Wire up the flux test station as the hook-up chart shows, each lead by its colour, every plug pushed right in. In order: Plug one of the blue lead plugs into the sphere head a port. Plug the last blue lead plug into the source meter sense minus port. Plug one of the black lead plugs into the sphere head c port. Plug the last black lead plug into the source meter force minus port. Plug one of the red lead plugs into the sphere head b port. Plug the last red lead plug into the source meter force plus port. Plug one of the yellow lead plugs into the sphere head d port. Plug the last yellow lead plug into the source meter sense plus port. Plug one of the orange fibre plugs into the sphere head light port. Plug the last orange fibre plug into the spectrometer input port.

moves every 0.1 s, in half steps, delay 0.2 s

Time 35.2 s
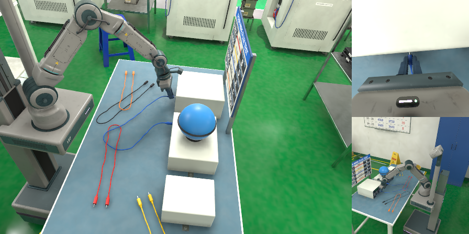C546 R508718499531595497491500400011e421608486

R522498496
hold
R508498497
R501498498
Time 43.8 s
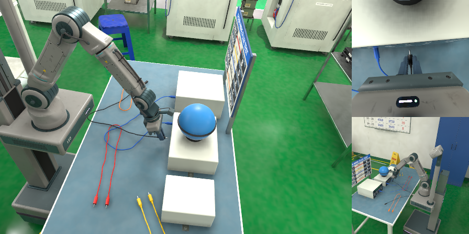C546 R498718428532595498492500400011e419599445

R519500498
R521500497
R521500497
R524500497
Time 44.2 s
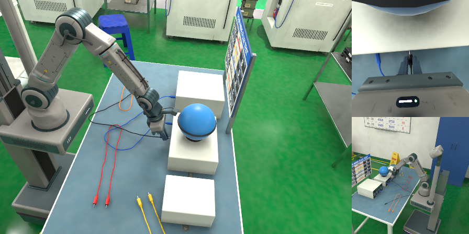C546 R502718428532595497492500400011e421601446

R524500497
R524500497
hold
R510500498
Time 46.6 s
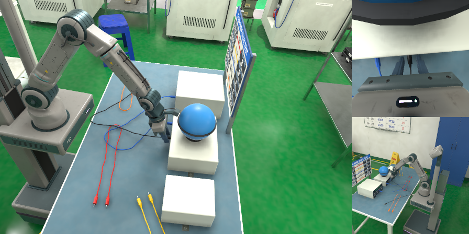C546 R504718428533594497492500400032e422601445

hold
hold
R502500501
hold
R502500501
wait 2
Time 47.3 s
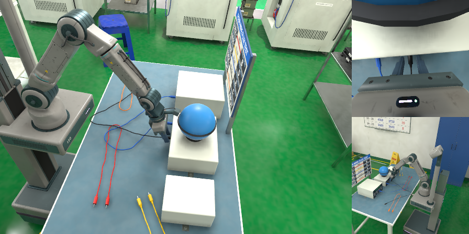C546 R504718428533594497492500400032e422601446

R493482501
R485464508501498503500
R474450534501490503500
R467452564500482500500
R467470591500474500500
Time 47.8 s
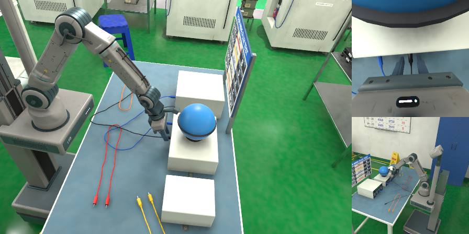C546 R503715429533594497492500400032e420600446

R469490605499470502500
R473502610499470502500
R472502612502470501500
R471502611502468501500
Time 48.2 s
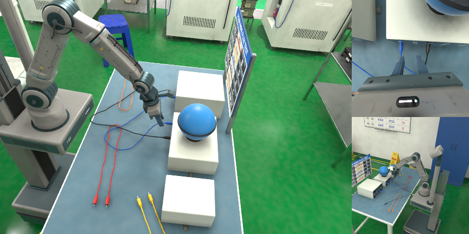C546 R496708445532595503509500400032e411594451

R472502609501468503500
R471502611499470502500
R471502611500470500500
R471502611500470500500
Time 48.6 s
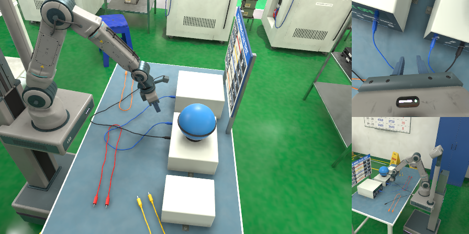C546 R491709466530595509528500404032e407593456

R472502609501470503500
R473502610501468503500
R472502609502468501500
R471502611500470500500
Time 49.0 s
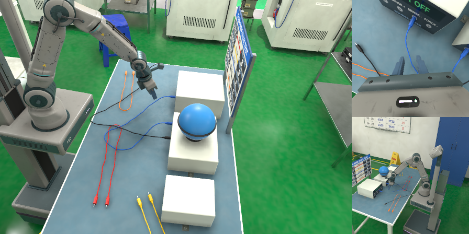C546 R483709492526595516551500414032e406593461

R471502611500470500500e506510541
R471502611500470500500
R471504606502470501500
R472516600500470500500
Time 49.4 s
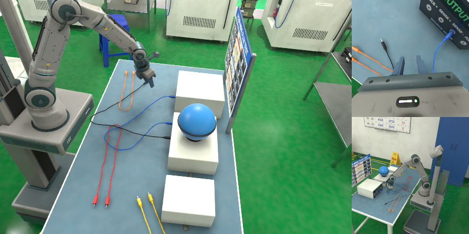C546 R477710515522595521569500428032e408595469

R477532589500472500500
R485542560500482500500
R494540526
R497526505502498501500
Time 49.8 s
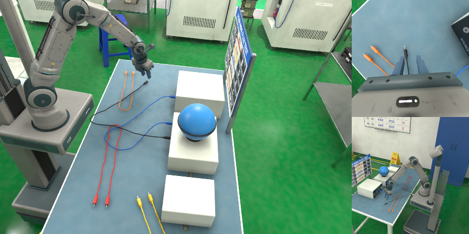C546 R471713536516595525583500444032e411599477

hold
hold
hold
R498520499
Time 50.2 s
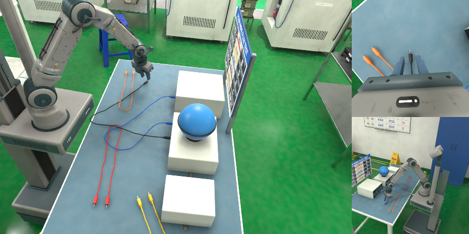C546 R470719539515595526585501447032e415602480

R498538499498502499500
R498544499
R500534500
R501520498
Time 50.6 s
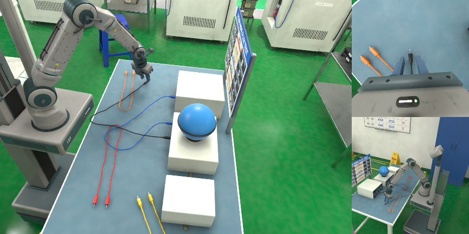C546 R470723539515595526584501446032e417603481

hold
hold
hold
R500500500500500500468
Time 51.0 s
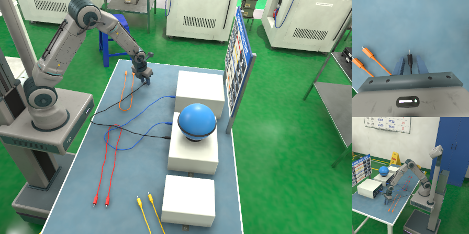C546 R470728539516596525584500446032e419605483

hold
hold
hold
R500496500
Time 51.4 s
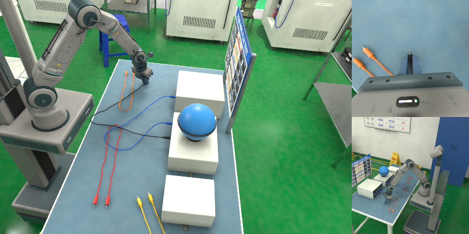C546 R470728539516596525584500446011e419605483

R500482500
R501462498500502500500
R504442488500516500500
R511434479501528498500
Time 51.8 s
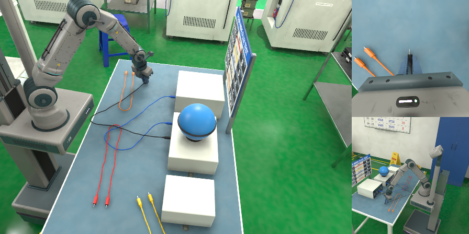C546 R470725539516596525584500446011e418605482

R519442463501534498500
R528458445500536500500
R533476434502538501500
R536490429500538500500
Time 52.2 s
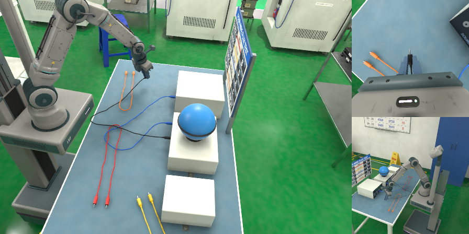C546 R473713533521595522572500431011e410599480

R537498427500538500500
R537498427500536500500
R537498427500536500500
R537498427498538499500
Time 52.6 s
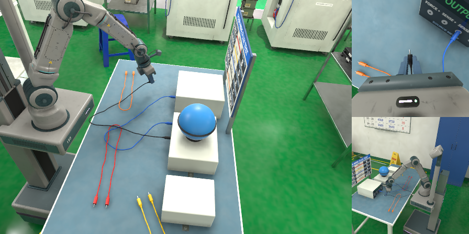C546 R481711519526595516550501414011e407597477

R534500428499538497500
R534500428501536498500
R537500427500536500500
R541504429500538500500
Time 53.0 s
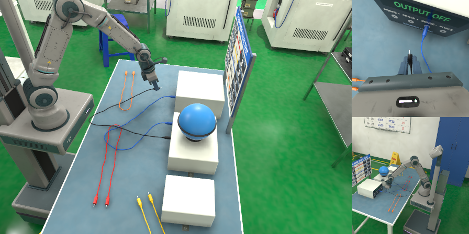C546 R488711506530595509529500404011e408596476

R544516439498536499500
R547528448498534499500
R541534467500522500500
R531532484
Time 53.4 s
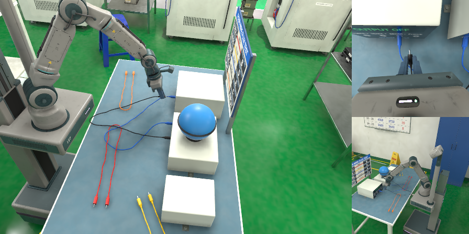C546 R496712491532595501503500400011e412599476

R516520495
hold
hold
hold
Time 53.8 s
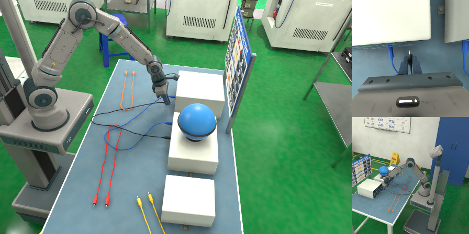C546 R503718487531595498493500400011e419604478

hold
R508500502498502499500
R515498501
R520500501
R520500497501500498500
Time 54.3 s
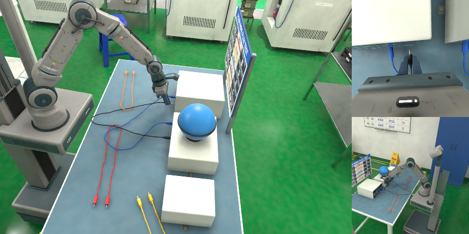C546 R503718487532595498493500400011e419604479

R520500497
R521500497499500497500
R523500498
R528498498
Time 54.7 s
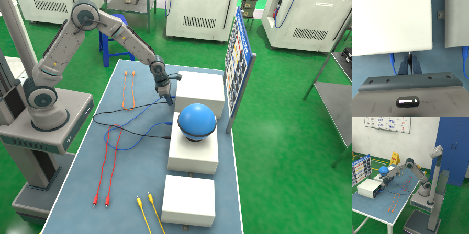C546 R507718487532595497492500400011e421605479

R526500497
hold
R510500498
R503500499
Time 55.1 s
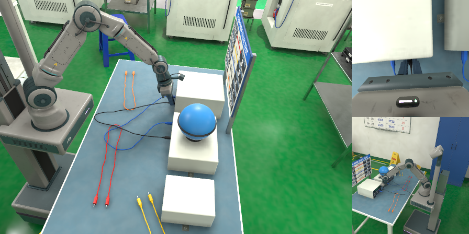C546 R509718487531595496492499400011e423607479

R500500500
R498500499
hold
R500500500e496500507
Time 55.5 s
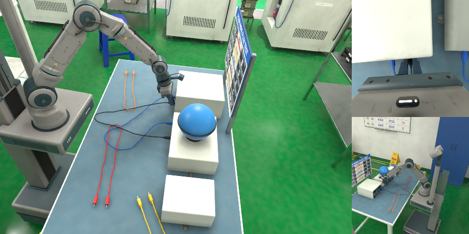C546 R509718487532595496492499400011e422606479

Re498502508
hold
R500500500500500500521
hold
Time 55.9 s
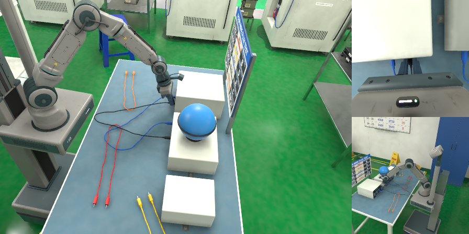C546 R509718486533594496492499400011e422606480

hold
hold
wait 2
R489482499
R481464493502502501500
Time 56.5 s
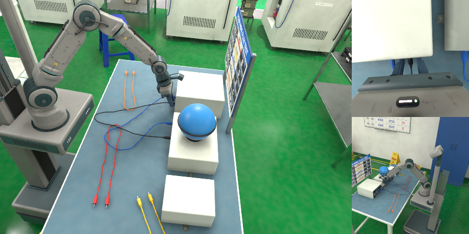C546 R509718487533594496492499400032e422606480

R467450468502512501500
R456454437500522500500
R450470412500528500500
R452488400500532500500
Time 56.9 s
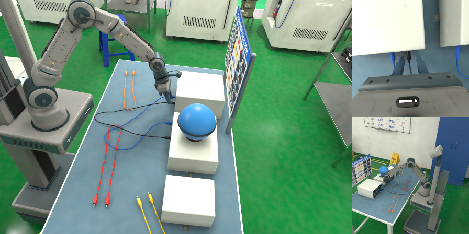C546 R505712484532595496488500401032e417602478

R457502391501534503500
R456504392501534503500
R454502391499534502500
R454502391500534500500
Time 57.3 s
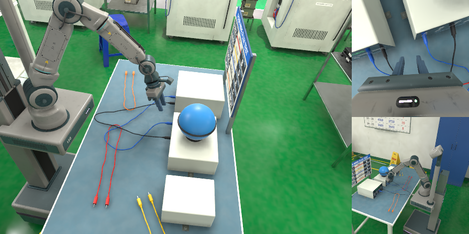C546 R496708464531595489467500406032e409596472

R454504391500534500500
R454504391499534502500
R453502393499534502500
R453502393500534500500
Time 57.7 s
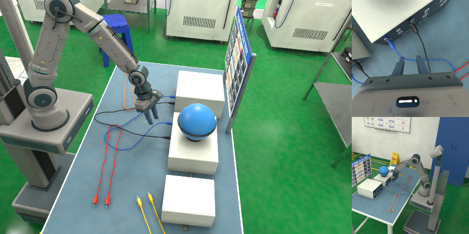C546 R486709441527595483445500417032e407594466

R453502393500534500500
R455502394499534502500
R455502394501534503500
R453502393500534500500
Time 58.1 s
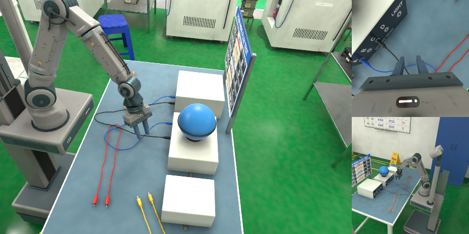C546 R477709419522595477426500433032e406593461

R453502393500534500500e521508472
R453504393499534502500e525512472
R455502394499534502500e526514466
R453502393500534500500e527514460
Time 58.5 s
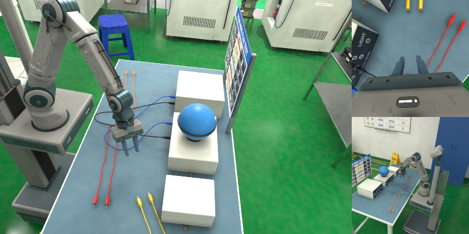C546 R467709396515595473412500453032e409594454

R452502395500534500500
R454504396500532500500
R457516400500532500500
R460528410500530500500
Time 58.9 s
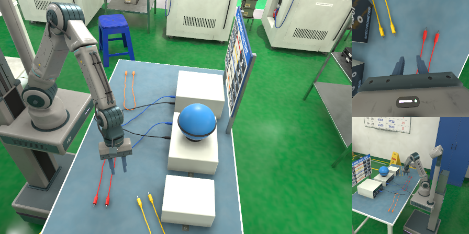C546 R458710374507595470403500476032e415597446

R475542443500520500500
R490542475500508500500
R496526496
R500510500
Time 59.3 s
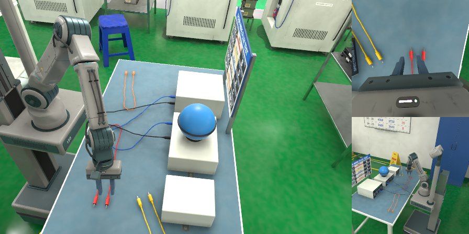C546 R450716356501595470400500496032e422602435

hold
hold
R501518498
R501534498499500502500
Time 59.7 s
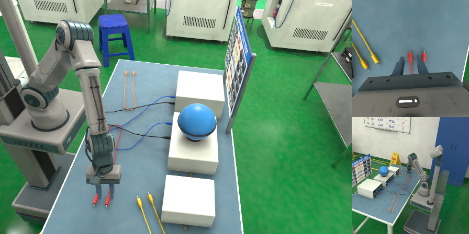C546 R450719355501595470400499497032e424604434

R502540496
R501532498
R500518500
hold
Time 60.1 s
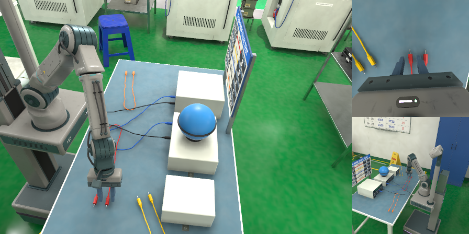C546 R450725355500595470400498497032e427607432

hold
R498500499
R498500499500500500468
R500500500
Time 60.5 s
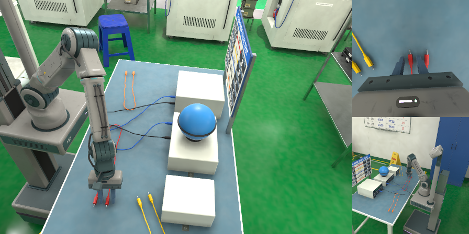C546 R450727355500595470400499497032e428608430

hold
hold
R500496500
R500480500
R501458503500496500500
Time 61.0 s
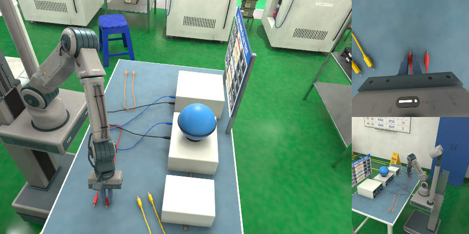C546 R450727355500595470400499497011e428608430

R508436515498482499500
R518428531498468499500
R528442555500462500500
R540466572500462500500
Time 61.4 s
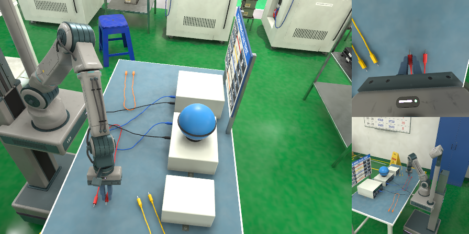C546 R451719356502595469400499491011e423604434

R545486583500460500500
R546494586500460500500
R545498588500460500500
R548500587500460500500
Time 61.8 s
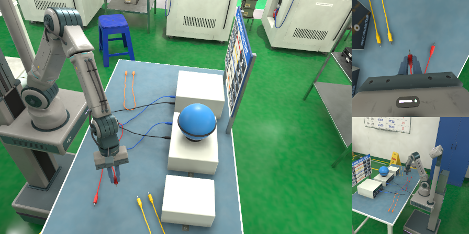C546 R458711370510595470407499464011e414596441

R547500589500460500500
R545500588501462498500
R545498588501462498500
R545498588500460500500
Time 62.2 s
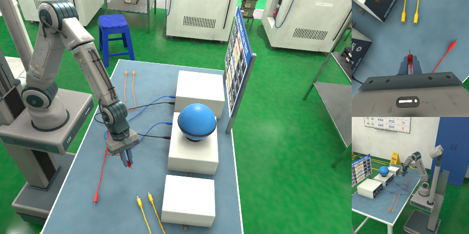C546 R466711386517595474419499441011e409594446

R547498589500460500500
R545498588501460498500
R545498588501460498500
R545498588500460500500
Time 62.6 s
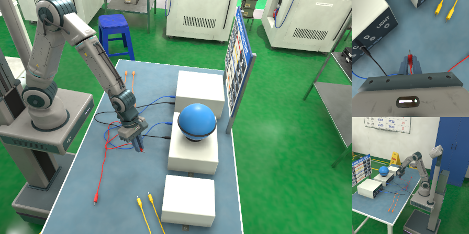C546 R477711407525595481442499419011e407593450

R545500588500460500500
R546504586501462498500
R552514578501462498500
R554528566500464500500
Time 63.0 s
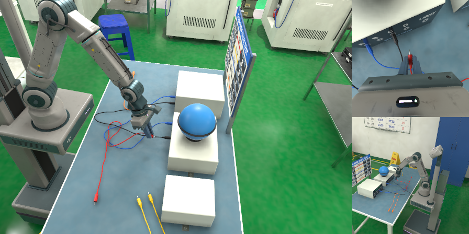C546 R486711426530595489468499405011e408593452

R548536538500476500500
R537534516501490498500
R519520503
R507508499
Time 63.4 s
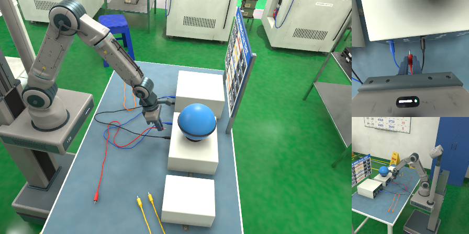C546 R495715439531595496490499401011e416597452

hold
hold
R507498499
R514498498500498500500
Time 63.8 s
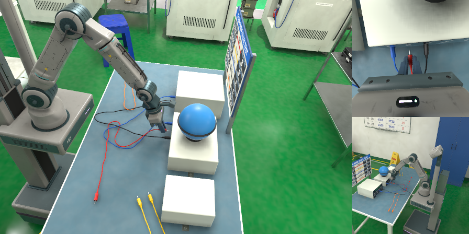C546 R499718440532595497492500400011e419599451

R519498498
R519500498
R519500498
R520500497500500500500
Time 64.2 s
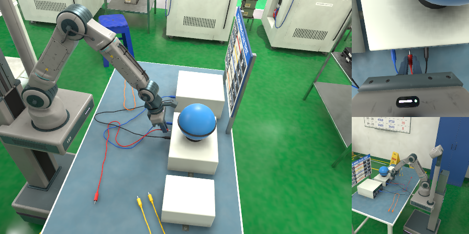C546 R502718439532595497493500400011e421600451

R524500497
R524500497
R521500497
hold
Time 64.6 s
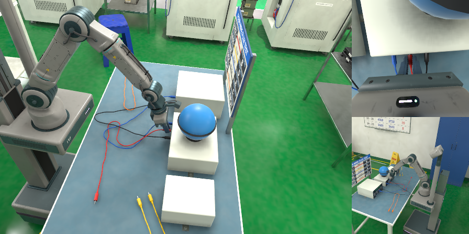C546 R504718439531595498493500400011e423601451

R507500499
R501500498
R498500499
R496500500
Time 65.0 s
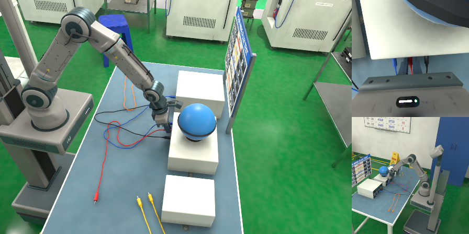C546 R505718439530595498493500400011e423602451

hold
hold
R497500501500500500521
hold
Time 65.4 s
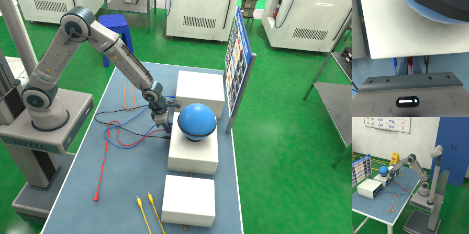C546 R505718439532595497493500400011e423601451

hold
R498498499
hold
hold
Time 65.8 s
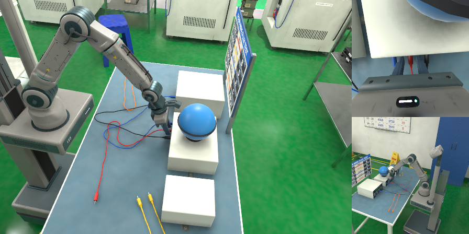C546 R505718439532595497493500400032e423601451

hold
R494484499501500503500
R487466495501502503500
R470452480500512500500
